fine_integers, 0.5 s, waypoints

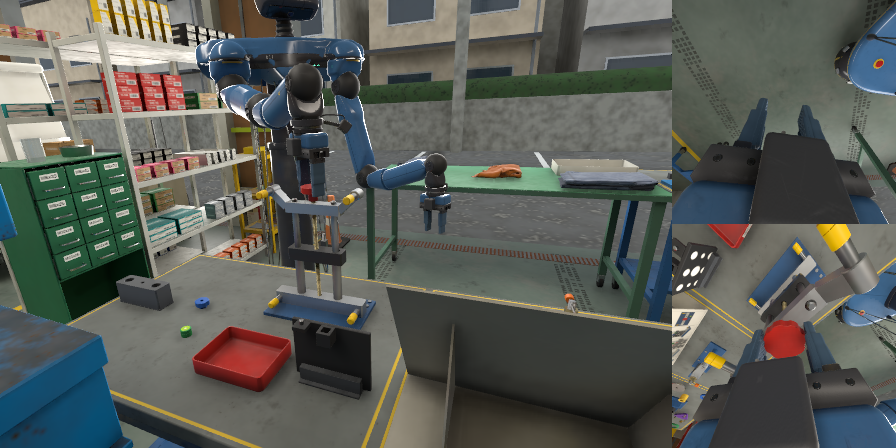R 744 -99 1053, 1 0 -100, -97 -25 0, 52. L 472 396 801, 3 2 -100, -89 -46 -3, 44. Base. Camera 1529 -275 1231, -91 27 -31, 29 95 -4
74432,-9910,105294,-24866,19176,-93,5243,47163,39622,80136,-26583,16188,-234,4380,0,0,0

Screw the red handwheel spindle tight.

74071,-9370,105236,-11844,29083,39,4257,47098,39731,80121,-26589,16192,-262,4380,10,-1,-1
